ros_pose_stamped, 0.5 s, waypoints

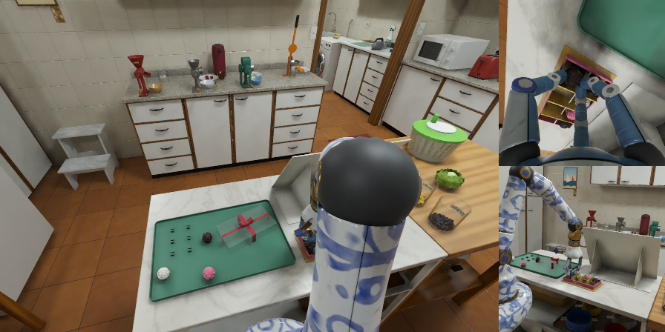R 386 -157 38, 0 1 -100, 100 -3 0, 14, tips 0 -34 146, 5 2 147, -5 1 147. Base. Camera 24 131 651, 77 -19 -61, -24 -97 0
pose: {position: {x: 0.3860, y: -0.1574, z: 0.0383}, orientation: {x: -0.718, y: -0.696, z: -0.004, w: 0.003}}
gripper: {position: 0.0141}
thumb: {thumb_x: 0.0000, thumb_y: -0.0340, thumb_z: 0.1459}
index: {index_x: 0.0053, index_y: 0.0021, index_z: 0.1473}
middle: {middle_x: -0.0053, middle_y: 0.0011, middle_z: 0.1468}
base: {forward: 0.0000, left: 0.0000, turn_left: 0.000}

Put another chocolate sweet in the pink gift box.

pose: {position: {x: 0.3859, y: -0.1573, z: 0.0385}, orientation: {x: -0.718, y: -0.696, z: -0.004, w: 0.002}}
gripper: {position: 0.0270}
thumb: {thumb_x: 0.0000, thumb_y: -0.0446, thumb_z: 0.1459}
index: {index_x: 0.0093, index_y: 0.0051, index_z: 0.1473}
middle: {middle_x: -0.0084, middle_y: 0.0051, middle_z: 0.1469}
base: {forward: 0.0001, left: -0.0001, turn_left: 0.000}
